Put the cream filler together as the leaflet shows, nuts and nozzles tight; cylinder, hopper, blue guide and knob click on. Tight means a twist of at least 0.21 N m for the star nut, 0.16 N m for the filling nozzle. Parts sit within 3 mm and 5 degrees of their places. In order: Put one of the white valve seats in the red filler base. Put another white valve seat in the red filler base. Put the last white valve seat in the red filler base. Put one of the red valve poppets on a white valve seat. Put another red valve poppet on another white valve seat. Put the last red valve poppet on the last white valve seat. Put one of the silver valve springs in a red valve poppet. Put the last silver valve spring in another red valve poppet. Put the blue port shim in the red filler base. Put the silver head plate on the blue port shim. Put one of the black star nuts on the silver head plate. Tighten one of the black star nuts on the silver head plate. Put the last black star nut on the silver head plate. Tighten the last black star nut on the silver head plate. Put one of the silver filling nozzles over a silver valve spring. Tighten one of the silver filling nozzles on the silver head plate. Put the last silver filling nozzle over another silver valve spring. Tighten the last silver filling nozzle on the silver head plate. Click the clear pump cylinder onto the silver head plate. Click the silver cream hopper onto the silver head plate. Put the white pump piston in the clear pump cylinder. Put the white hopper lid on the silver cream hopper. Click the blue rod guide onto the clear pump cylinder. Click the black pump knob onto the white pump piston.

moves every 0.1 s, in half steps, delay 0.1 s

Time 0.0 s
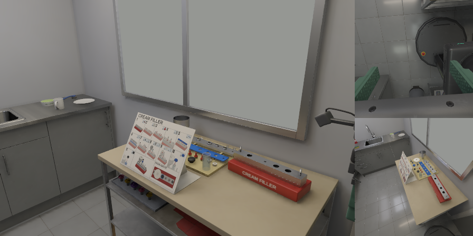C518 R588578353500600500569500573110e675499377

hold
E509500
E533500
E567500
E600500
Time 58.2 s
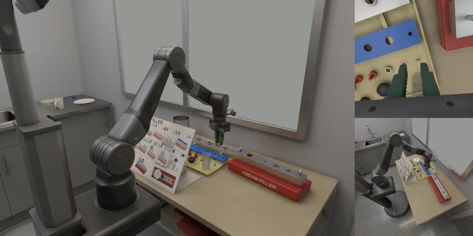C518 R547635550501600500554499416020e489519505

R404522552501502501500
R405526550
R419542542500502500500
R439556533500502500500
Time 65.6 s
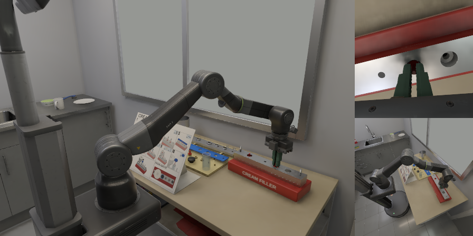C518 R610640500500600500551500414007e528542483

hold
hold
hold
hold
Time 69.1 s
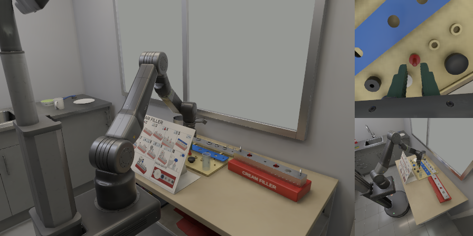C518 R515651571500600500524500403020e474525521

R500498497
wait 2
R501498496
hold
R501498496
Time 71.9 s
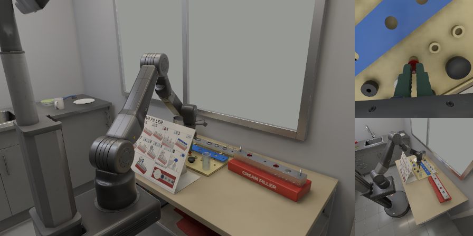C518 R516651570500600500524500403007e475524519

R554434455
R575458439
R586476430
R589480430499502499500
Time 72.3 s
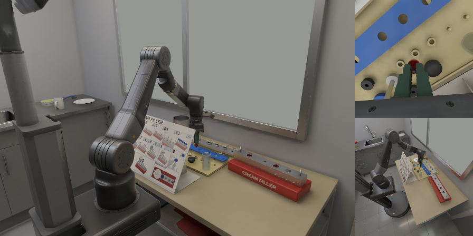C518 R528639560500600500524500403007e481518510

R587482428
R587482428
R587482431500502500500
R586484430
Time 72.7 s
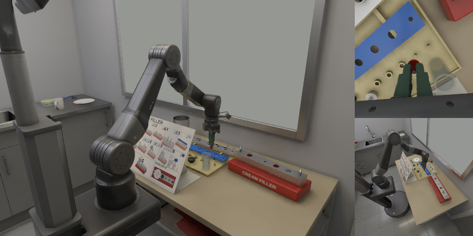C518 R547635545500600500523500403007e491517502

R586484430
R586482430
R587482431
R586484430500502500500
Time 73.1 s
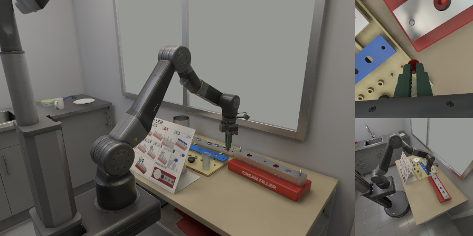C518 R566632531500600500522500402007e501519494

R586484430
R587482431500502497500
R586482430
R586482430
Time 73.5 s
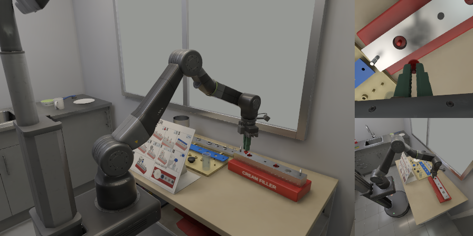C518 R585628516500600500521500402007e511524487

R586484430500502500500
R587482431
R585482431
R582488434
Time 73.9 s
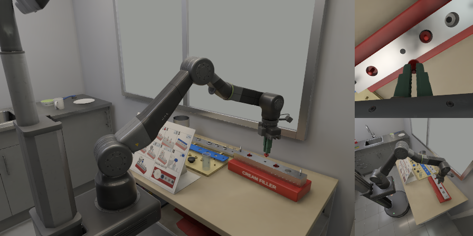C518 R604625501500600500520500402007e522532480

R571514443
R555540453499502499500
R530546474
R508534491
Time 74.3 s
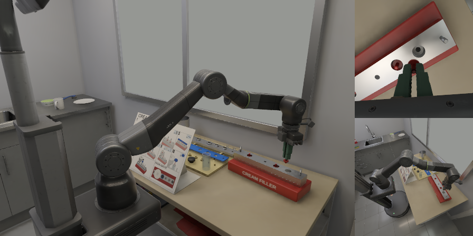C518 R619630489499600500519500402007e531544477

R497516500
R497504500
hold
hold
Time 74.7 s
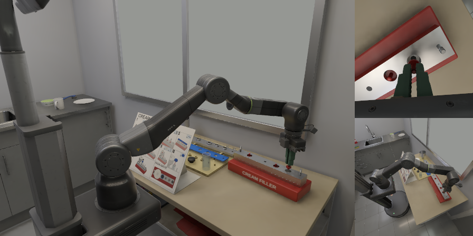C518 R619633489500600500519500402007e532545477

hold
hold
R496496502
R494496503
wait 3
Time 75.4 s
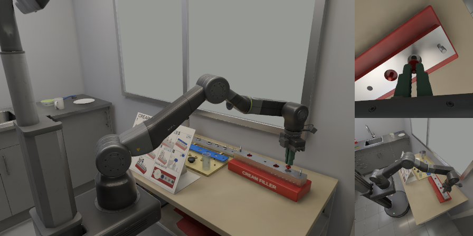C518 R619633489500600500519500402007e531544477

R496504499
R496512499
R497514500
R497512500
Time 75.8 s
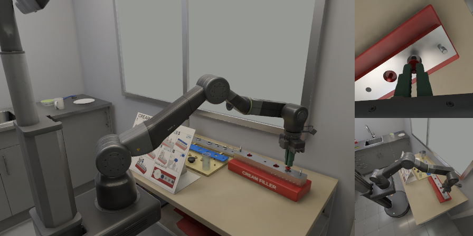C518 R619635489500600500519500402007e532545477

R497516500
R497524500
R497520500
R497512500500500500513
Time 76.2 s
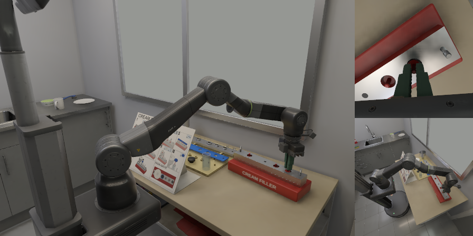C518 R619640489500600500519500402007e533547477

hold
hold
hold
hold
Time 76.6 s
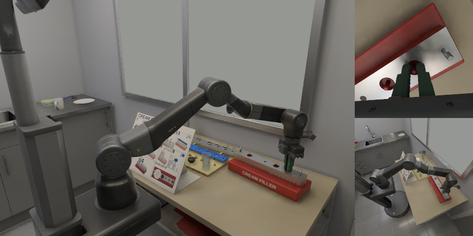C518 R619640489500600500519500402020e533547477

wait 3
R497482500
R496464504501498499500
R485456530501494499500
R470462560500488497500
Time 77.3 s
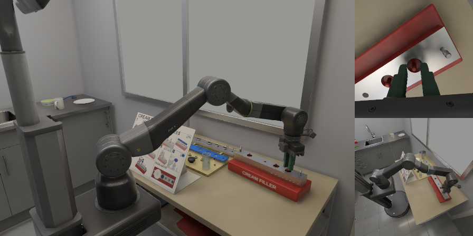C518 R618636490501600500520500402020e531544478

R461482587500482497500
R457500597500480497503
R457512600501480496500
R454510600501478496500
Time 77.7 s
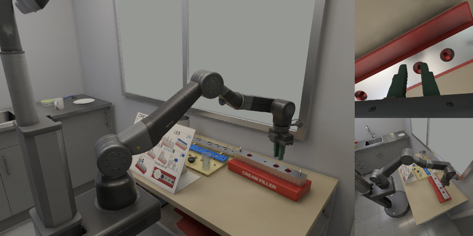C518 R611633509502600500533499406020e525541488

R454510600503478497500
R456512602503480497500
R457512600503480497500
R456512602503478497500
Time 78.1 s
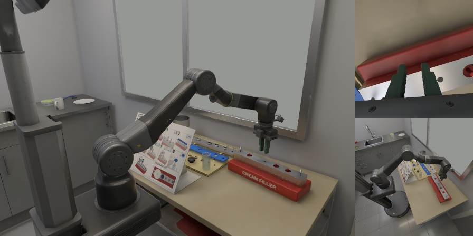C518 R602636530505600502547500412023e519542498

R456512602504478496500
R456512602504480496500
R454512600503480497500
R454512600503478497503
